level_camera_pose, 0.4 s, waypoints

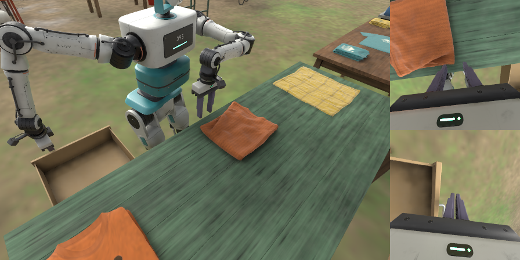R -670 794 639, -25 93 28, -62 -37 69, 5. L 70 601 715, 0 100 1, -75 1 -67, 50. Base. Camera 1544, 3 71 71, 100 -4 0
R332699410475593528438463569005 L517650429500600501425501433050 B500500500

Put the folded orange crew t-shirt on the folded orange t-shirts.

R338699404475593528438463569008
